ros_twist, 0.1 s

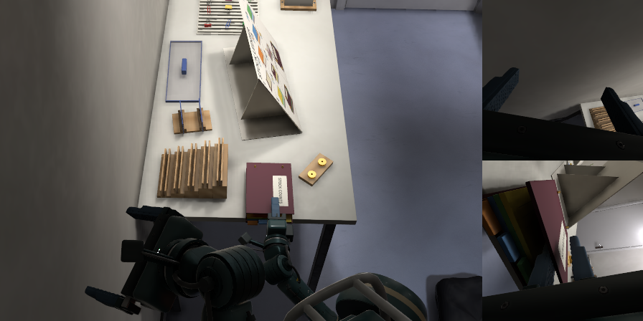R 406 -427 55, 49 -86 -15, 7 -14 99, 20. L 411 91 651, 85 4 -52, 16 -97 17, 110. Base. Camera 99 300 1331, 29 -51 -81, -86 -51 1

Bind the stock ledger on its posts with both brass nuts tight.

right_twist: {linear: {x: -0.032, y: 0.043, z: 0.010}, angular: {x: 0.00, y: 0.00, z: 0.00}}
right_gripper: {position: 0.020}
left_twist: {linear: {x: 0.000, y: 0.000, z: 0.000}, angular: {x: 0.00, y: 0.00, z: 0.00}}
left_gripper: {position: 0.110}
cmd_vel: {linear: {x: 0.000, y: 0.000}, angular: {z: 0.00}}
